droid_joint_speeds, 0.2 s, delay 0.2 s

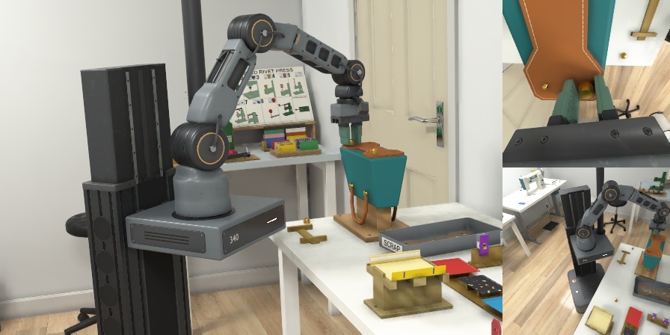R joints -67 27 90 0 63 -80, 250 454 240, 1 0 -100, -54 -84 0, 25. Torso joints 502. Base. Camera 1114 -1376 543, -54 82 -18, 84 54 -6

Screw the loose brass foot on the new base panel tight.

[-0.01, -0.02, 0.03, -0.03, -0.04, -2.25, 0.74, 0.000, 0.000, 0.000, 0.00]
